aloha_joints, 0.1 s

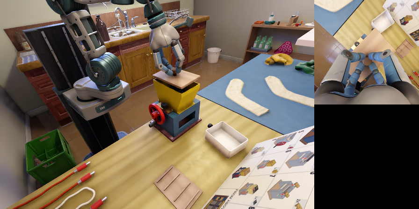R joints -15 -12 -21 120 -5 65 131, 483 193 290, 24 16 -96, -14 -97 -20, 21, tips 0 -18 157, 20 0 157, 0 22 157, -19 0 156. Torso joints 577. Base. Camera 816 -230 524, -59 55 -60, 73 68 -10
[-0.261, -0.204, -0.369, 2.087, -0.091, 1.131, 2.291, 0.13, 0.000, -0.018, 0.157, 0.020, 0.000, 0.157, 0.000, 0.022, 0.157, -0.019, 0.000, 0.156, 0.577, 0.000, 0.000, 0.000]

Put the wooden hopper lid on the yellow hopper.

[-0.276, -0.202, -0.329, 2.055, -0.066, 1.164, 2.275, 0.04, 0.000, -0.003, 0.149, -0.004, 0.002, 0.143, 0.002, -0.002, 0.143, 0.000, 0.002, 0.145, 0.577, 0.000, 0.000, 0.000]
